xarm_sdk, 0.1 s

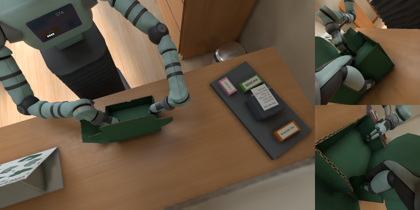R 536 -15 49, 26 -15 -95, 54 84 2, 0, tips 13 34 104, 17 44 105, 5 43 105. L 554 194 28, -2 -6 -100, 29 95 -6, 6, tips 12 -30 103, 14 -49 104, 4 -50 104. Base. Camera 842 67 983, -31 15 -94, 51 86 -3
right.set_servo_cartesian([535.8, -15.4, 49.4, 178.8, 17.4, 146.7])
right.set_gripper_position(0)
right.move_thumb(13.0, 34.2, 103.8)
right.move_index(17.0, 44.4, 105.0)
right.move_middle(4.7, 42.5, 104.9)
left.set_servo_cartesian([554.1, 194.3, 27.5, -176.3, 0.1, 163.1])
left.set_gripper_position(66)
left.move_thumb(11.7, -30.3, 102.9)
left.move_index(13.6, -48.6, 104.4)
left.move_middle(3.9, -49.6, 104.1)
base.move(0.0, 0.0, 0.0)

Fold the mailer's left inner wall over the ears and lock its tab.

right.set_servo_cartesian([536.5, -16.3, 45.7, 179.2, 17.2, 146.8])
right.move_thumb(15.5, 61.7, 88.9)
right.move_index(16.0, 26.3, 95.5)
right.move_middle(4.4, 34.2, 100.6)
left.set_servo_cartesian([554.8, 194.4, 25.6, -177.3, 0.2, 163.1])
left.set_gripper_position(0)
left.move_thumb(16.3, -54.2, 91.7)
left.move_index(16.9, -31.6, 96.6)
left.move_middle(4.1, -43.1, 101.4)
base.move(0.1, 0.1, 0.0)
